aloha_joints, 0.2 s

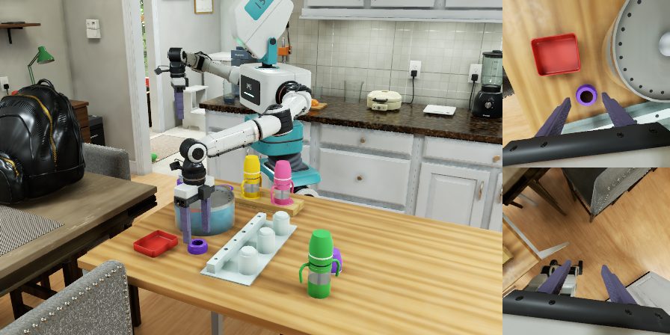R joints 109 61 -88 118 -73 102 65, 374 -265 227, 0 0 -100, -11 -99 0, 74. L joints 89 54 -102 46 -82 81 -64, 539 542 55, 0 0 -100, -83 -56 0, 76. Torso joints 398. Base. Camera 877 1780 715, -36 -87 -33, -92 38 0
[1.562, 0.939, -1.774, 0.804, -1.427, 1.417, -1.120, 0.60, 1.898, 1.072, -1.530, 2.060, -1.272, 1.786, 1.134, 0.58, 0.398, 0.000, 0.000, 0.000]

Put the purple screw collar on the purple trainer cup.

[1.562, 0.937, -1.773, 0.802, -1.427, 1.420, -1.120, 0.60, 1.898, 1.072, -1.530, 2.060, -1.272, 1.786, 1.135, 0.58, 0.398, 0.000, 0.000, 0.000]
